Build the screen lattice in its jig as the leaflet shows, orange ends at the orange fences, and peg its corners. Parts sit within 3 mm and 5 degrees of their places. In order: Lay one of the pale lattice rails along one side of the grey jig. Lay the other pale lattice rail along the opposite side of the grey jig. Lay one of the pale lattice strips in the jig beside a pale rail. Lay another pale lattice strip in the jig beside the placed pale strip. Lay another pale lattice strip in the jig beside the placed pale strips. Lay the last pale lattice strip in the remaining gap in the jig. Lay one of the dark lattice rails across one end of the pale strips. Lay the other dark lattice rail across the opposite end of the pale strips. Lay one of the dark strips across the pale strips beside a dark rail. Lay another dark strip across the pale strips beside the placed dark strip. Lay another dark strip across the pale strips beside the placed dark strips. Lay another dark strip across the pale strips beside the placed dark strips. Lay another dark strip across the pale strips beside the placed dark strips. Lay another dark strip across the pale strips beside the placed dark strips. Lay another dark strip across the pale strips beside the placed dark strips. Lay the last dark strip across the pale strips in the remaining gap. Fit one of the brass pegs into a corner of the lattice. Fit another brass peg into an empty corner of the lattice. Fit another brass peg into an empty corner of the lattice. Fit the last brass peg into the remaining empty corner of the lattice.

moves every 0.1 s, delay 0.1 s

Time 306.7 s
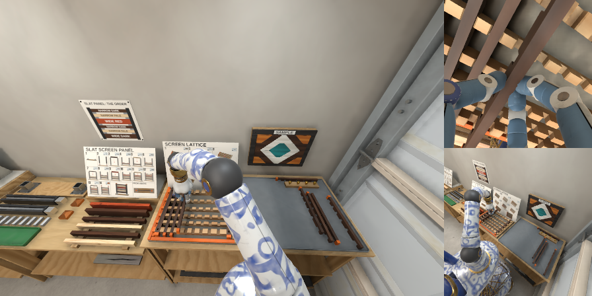C536 R456665362502600495600498497005t500479646i505501647m495502647e502564310

R501504500
R501502500500500500500
hold
hold
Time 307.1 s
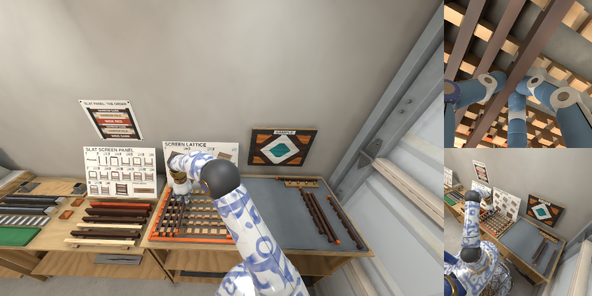C536 R455666363502600496600498496005t500479646i505501647m495502647e501566310

hold
R502501499501501499500
R502502499502502499500
R501503500502501499500
R500504500
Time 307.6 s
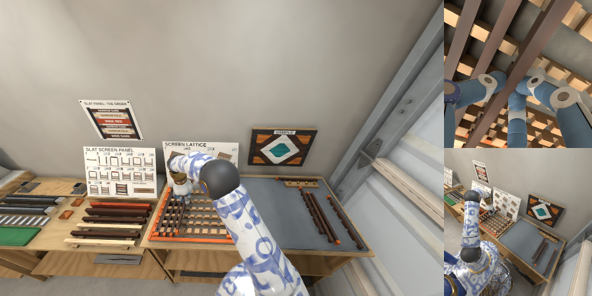C536 R456667363503600498600497495005t500479646i505501647m495502647e501565310

R500506500
R500506500
R500505500
R500505500
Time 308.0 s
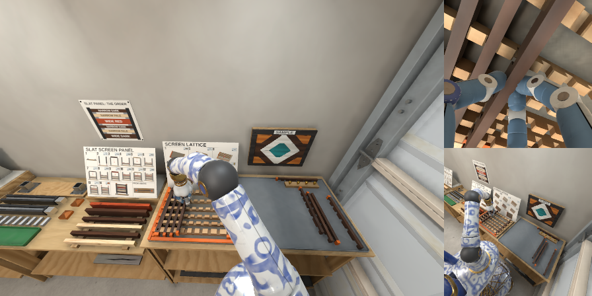C536 R456670363503600498600497495005t500479646i505501647m495502647e500567310

R500505499
R500505500
R501505500
R501504500
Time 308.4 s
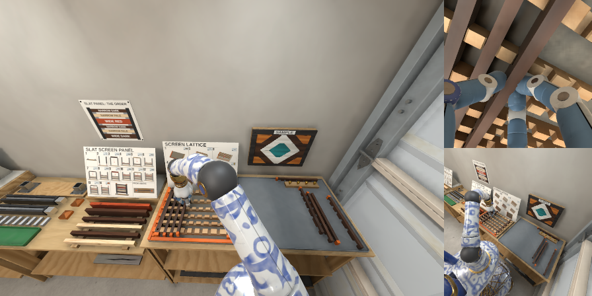C536 R456672363503600498600497495005t500479646i505501647m495502647e500567311

R501503500
hold
hold
hold
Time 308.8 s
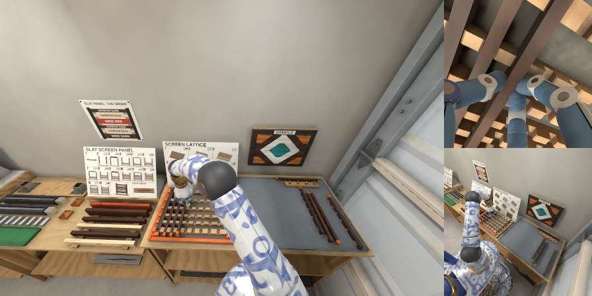C536 R456673363503600498600497495005t500479646i505501647m495502647e499568311

Rt500493500i502503500m498502500
Rt500490500
Rt500489500
Rt500494500
Rt500502500
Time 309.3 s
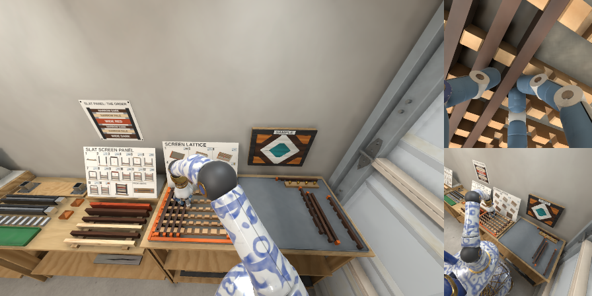C536 R456673363503600498600497495014t500471645i508504647m493503647e499568311

Rt500508501
Rt500511500
Rt500504501
Rt500498500
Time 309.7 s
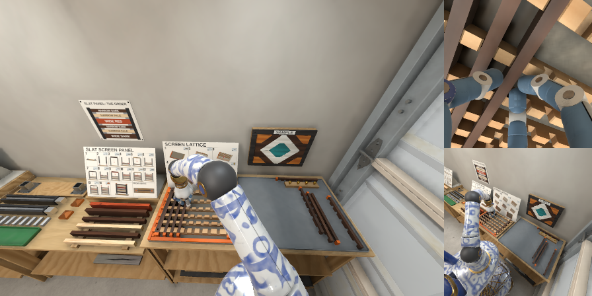C536 R456673363503600498600497495010t500478646i508504647m493504647e499568311

Rt500494500
Rt500494500
Rt500498500
R500499499
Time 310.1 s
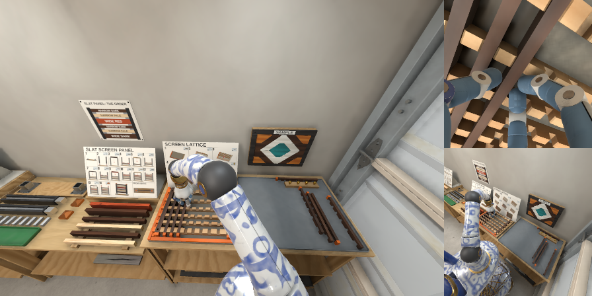C536 R456673363503600498600497495014t500473646i508504647m493504647e499568311

R500495499t500502500
R501489500
R502483500
R504480500500501500500
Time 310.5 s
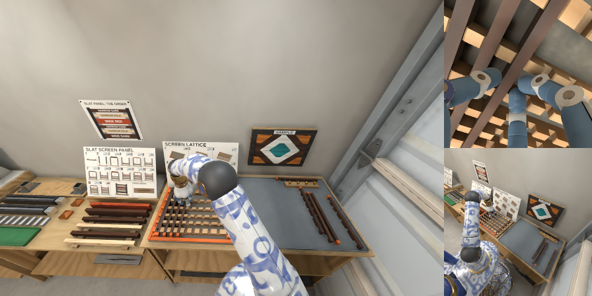C536 R456670362503600498600497495013t500474646i508504647m493504647e500566310

R513486498
R526494497500500500500
R546499495e527480495
R561500493
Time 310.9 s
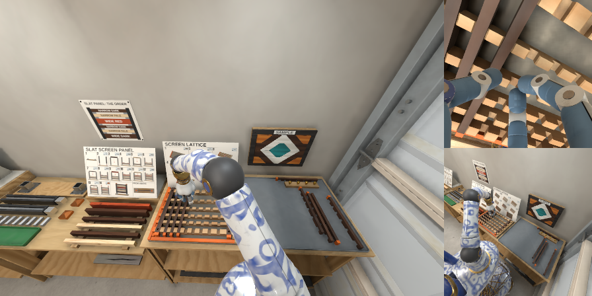C536 R462665362503600498600497495013t500474646i508504647m493504647e504561308

R569499492500500500500
R570499492
R571500492
R571500492499500500500
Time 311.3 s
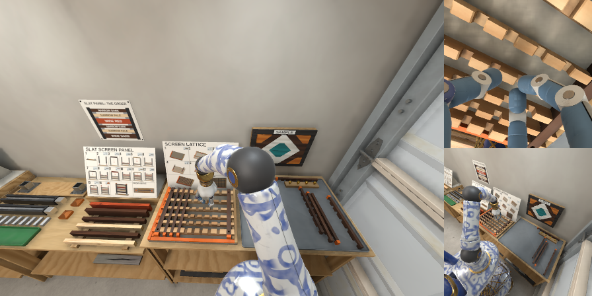C536 R489665359502600499600498495013t500474646i508504647m493504647e518551304

R571500491
R571499491
R570499492500499500500
R570500493
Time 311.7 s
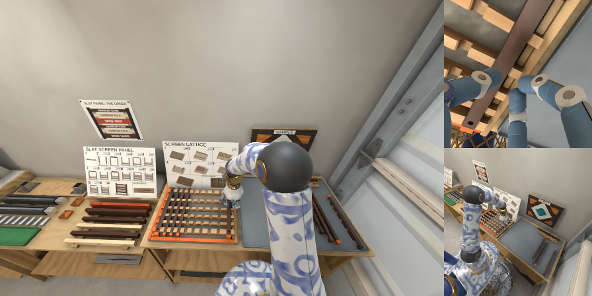C536 R523665355502600499600498495013t500474646i508504647m493504647e535544298

R570500492
R572500492e530497496
R572500492
R571500492
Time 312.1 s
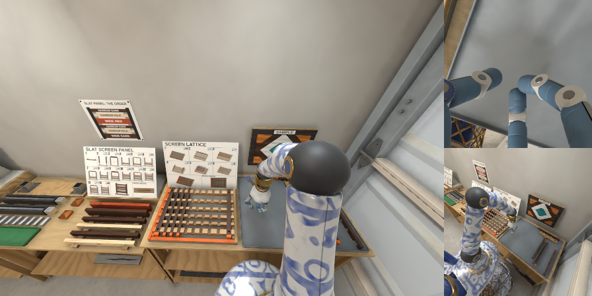C536 R548665352501600499600499496013t500474646i508504647m493504647e544543297

R569500492
R571500492500500500500
R571500492
R570499492
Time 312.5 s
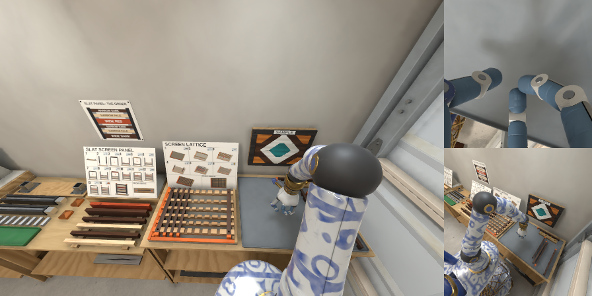C536 R578665349500600499600500496013t500474646i508504647m493504647e556545297

R570499492
R571500492
R571500492
R570500492500499499500
